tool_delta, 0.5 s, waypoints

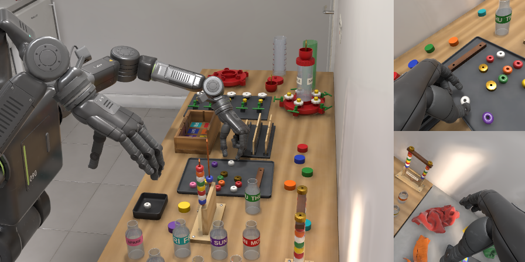R -149 481 825, 0 100 0, 98 0 -20, 96, tips 15 -12 123, 21 106 124, 4 106 125, -13 107 122, -28 104 102. L 65 869 1524, -18 94 -29, -86 0 51, 16, tips 15 -25 125, 15 -68 126, 7 -43 75, -10 -40 66, -21 -39 60. Base. Camera 914, -2 46 89, 100 5 0

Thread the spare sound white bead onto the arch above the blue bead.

R500500500500500500500 L490502524500500501501t500500500i500500500m500500499r500500499l500500500 B500500500
